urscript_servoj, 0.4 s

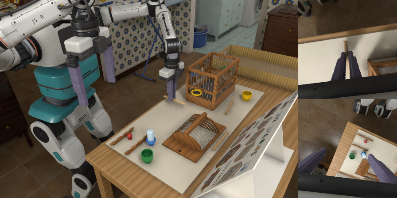R joints 121 51 -93 99 114 -108 52, 420 -260 319, 0 0 -100, 0 100 0, 128. L joints 100 32 -115 93 98 -70 42, 488 164 46, 0 0 -100, 26 96 0, 10. Torso joints 344. Base. Camera 825 -725 670, -38 74 -55, 90 43 -5
servoj([2.1193, 0.8924, -1.6149, 1.7336, 1.9854, -1.8860, 0.9006]) # right
rq_move(0) # right
servoj([1.7377, 0.5609, -2.0090, 1.6150, 1.7088, -1.2206, 0.7309]) # left
rq_move(236) # left
set_torso([0.344])
set_base([0.000, 0.000, 0.0000])

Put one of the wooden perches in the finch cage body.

servoj([1.9176, 0.5801, -1.9247, 1.5481, 1.8710, -1.4290, 0.6270]) # left
rq_move(254) # left
set_base([0.000, 0.000, 0.0001])
